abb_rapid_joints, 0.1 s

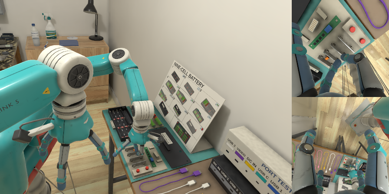R joints 151 75 -105 106 138 -99 -33, 345 -238 329, 0 0 -100, 0 100 0, 126, tips 0 -73 123, 72 0 123, 0 72 123, -72 0 123. L joints 112 33 -96 86 -68 75 6, 481 46 61, 0 0 -100, 45 -89 -1, 3, tips 0 10 121, 96 0 109, 0 -6 120, -96 0 109. Torso joints 306. Base. Camera 484 -544 699, 1 85 -53, 99 6 11
T_ROB_R: MoveAbsJ [150.9,75.1,-104.6,105.6,138.4,-99.4,-33.5], vmax, fine, tool0;
T_ROB_R: g_MoveTo 126.1;
T_ROB_R: Set_thumb [0.0,-72.6,123.2];
T_ROB_R: Set_index [72.4,0.0,123.3];
T_ROB_R: Set_middle [0.0,72.4,123.3];
T_ROB_R: Set_ring [-72.4,0.0,123.3];
T_ROB_L: MoveAbsJ [111.7,33.5,-95.5,85.9,-68.1,74.6,6.4], vmax, fine, tool0;
T_ROB_L: g_MoveTo 2.8;
T_ROB_L: Set_thumb [0.0,10.2,121.5];
T_ROB_L: Set_index [95.6,0.0,109.0];
T_ROB_L: Set_middle [0.0,-6.0,119.8];
T_ROB_L: Set_ring [-95.7,0.0,109.0];
Set_torso [305.7];
Set_base [0.0,0.0,0.0];

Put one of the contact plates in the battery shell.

T_ROB_L: MoveAbsJ [111.8,33.5,-95.5,85.9,-68.1,74.6,6.4], vmax, fine, tool0;
T_ROB_L: g_MoveTo 12.4;
T_ROB_L: Set_thumb [0.0,13.0,122.9];
T_ROB_L: Set_index [96.4,0.0,108.9];
T_ROB_L: Set_middle [0.0,-12.9,123.3];
T_ROB_L: Set_ring [-96.5,0.0,108.9];
